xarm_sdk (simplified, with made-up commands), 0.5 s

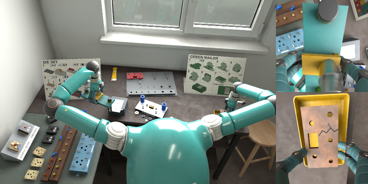R 382 -517 817, -1 1 -100, -98 22 1, 63, tips 0 -40 145, 12 40 146, -12 40 146. L 455 333 989, 0 0 -100, 84 -54 0, 65, tips 0 41 145, 12 -41 146, -12 -41 146. Base. Camera -542 209 1979, 71 -9 -69, -12 -99 1
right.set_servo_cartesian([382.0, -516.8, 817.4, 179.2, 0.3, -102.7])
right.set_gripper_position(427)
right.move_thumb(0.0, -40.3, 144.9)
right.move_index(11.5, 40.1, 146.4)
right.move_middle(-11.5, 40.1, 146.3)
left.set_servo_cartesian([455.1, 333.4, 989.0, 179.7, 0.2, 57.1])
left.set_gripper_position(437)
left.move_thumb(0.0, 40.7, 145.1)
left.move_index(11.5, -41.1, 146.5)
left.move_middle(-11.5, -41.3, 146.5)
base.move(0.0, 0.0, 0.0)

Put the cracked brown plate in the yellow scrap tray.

right.set_servo_cartesian([379.4, -517.4, 802.4, 179.6, -1.4, -102.7])
right.set_gripper_position(328)
right.move_thumb(0.0, -4.2, 134.1)
right.move_index(11.5, 10.3, 139.4)
right.move_middle(-11.5, 11.3, 139.6)
left.set_servo_cartesian([454.2, 333.0, 994.0, 179.6, 0.1, 57.1])
left.set_gripper_position(337)
left.move_thumb(0.0, -6.0, 126.2)
left.move_index(11.5, -1.1, 135.4)
left.move_middle(-11.5, -0.3, 134.5)
base.move(0.0, -0.2, 0.0)
